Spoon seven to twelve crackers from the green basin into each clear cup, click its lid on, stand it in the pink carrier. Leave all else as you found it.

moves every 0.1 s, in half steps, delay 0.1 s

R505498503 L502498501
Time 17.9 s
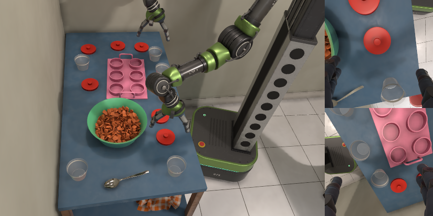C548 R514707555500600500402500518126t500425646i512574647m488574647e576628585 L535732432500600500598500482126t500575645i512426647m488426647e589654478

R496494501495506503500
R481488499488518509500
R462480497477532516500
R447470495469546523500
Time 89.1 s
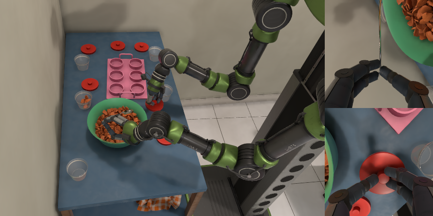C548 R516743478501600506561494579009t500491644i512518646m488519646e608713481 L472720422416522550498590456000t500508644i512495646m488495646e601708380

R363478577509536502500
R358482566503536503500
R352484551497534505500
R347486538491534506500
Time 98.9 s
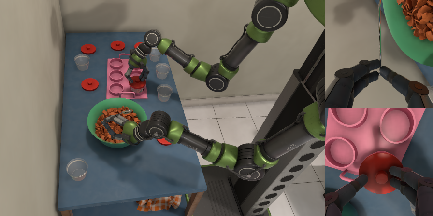C548 R497742511500600500587500550037t500472646i512527647m488526647e589710489 L472720422416522550498590456000t500508644i512495646m488495646e601708380

R493430479506484509500t500488500i500512500m500512500 L537486418504488501500
R483420457514470515500t500482500i500520500m500519500 L547482388504486501500
R468430426519454524500t500477500i500525500m500524500 L560480367501484502500
R458448401522442527500t500479499i500522499m500522499 L566480355495484503500
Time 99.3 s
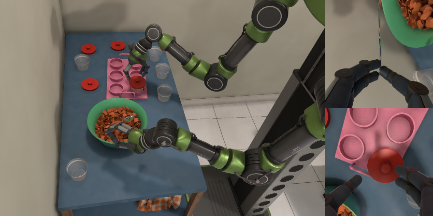C548 R495731507494600504581502559064t500458646i512540648m488540647e588710489 L478718408413521545500591458000t500508644i512495646m488495646e608711377

R449468377521434532500 L571478351485484504500
R444480364519432532500 L569476352476486504500
R442490356514432531500t500498500m500503500 L558470359470488504500
R441496352514434531500 L545468371468490502500
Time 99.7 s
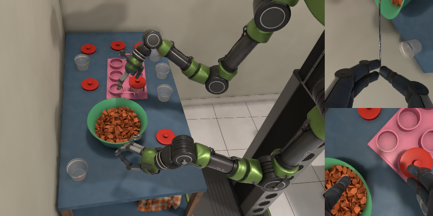C548 R486725487474596510553505585099t500441645i512557647m488557646e587710485 L490714383409523535502587450000t500508644i512495646m488495645e621713372

R440500350512438532500 L529468395471494501500
R442502350510440532500 L517474423478496502500
R444502349509444533500 L509482454
R446504349509446533500 L505490478494498502500
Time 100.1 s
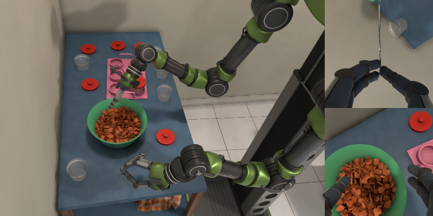C548 R475725461454589504518505598100t500441645i512558646m488558647e584709480 L495710366408527528504578437000t500508644i512495646m488495646e625713372

R446506349507450533500
R448508348504454532500 L502498499
R449512350502458532500
R451516350502462531500
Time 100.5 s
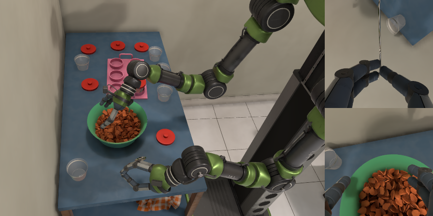C548 R466726435439579492489501599100t500441645i512558646m488558647e580708475 L495709364408527527504577436000t500508644i512495646m488495645e625713371

R453522351499468527500
R459530351498472523500
R466538362494478518500
R472542377493484514500
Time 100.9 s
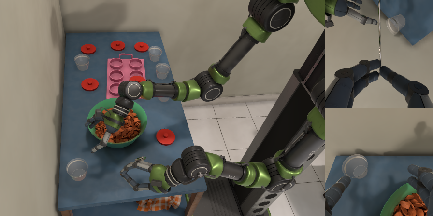C548 R458730409430569480470498595100t500441645i512558646m488558647e573704468 L495709364408527527504577436000t500508644i512495646m488495645e625713371

R481538404
R488530431495496505500
R494518462
hold
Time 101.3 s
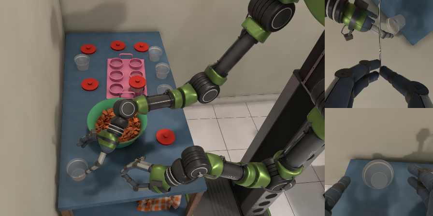C548 R455736392428564474465499594100t500441645i512558646m488558647e567700461 L495709364408527527504577436000t500508644i512495646m488495645e625713371

hold
hold
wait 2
L501498504
R501498504
